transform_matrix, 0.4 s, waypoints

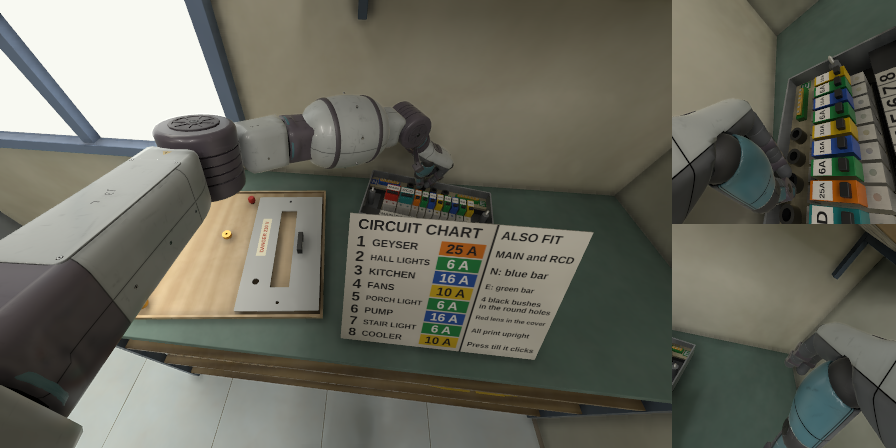R 470 -547 409, 0 0 -100, 87 -49 0, 119, tips 21 -14 152, 30 130 154, 6 130 155. L 810 -241 69, 16 5 -99, -27 96 1, 0, tips 21 -47 153, 24 -70 155, 8 -54 93. Base. Head 3 52. Camera 197 4 623, 62 3 -79, 5 -100 0
right matrix: 0.494 0.869 0.001 0.470 0.869 -0.494 0.001 -0.547 0.001 0.000 -1.000 0.409; gripper: 0.119; thumb: 0.021 -0.014 0.152; index: 0.030 0.130 0.154; middle: 0.006 0.130 0.155
left matrix: -0.948 -0.274 0.163 0.810 -0.269 0.962 0.052 -0.241 -0.171 0.005 -0.985 0.069; gripper: 0.000; thumb: 0.021 -0.047 0.153; index: 0.024 -0.070 0.155; middle: 0.008 -0.054 0.093
base: 0.000 0.000 0.000
head: 0.051 0.903

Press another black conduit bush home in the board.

right matrix: 0.493 0.870 0.000 0.470 0.870 -0.493 -0.001 -0.548 -0.001 0.001 -1.000 0.409
left matrix: -0.950 -0.273 0.154 0.810 -0.270 0.962 0.044 -0.240 -0.161 0.001 -0.987 0.042; thumb: 0.021 -0.046 0.153
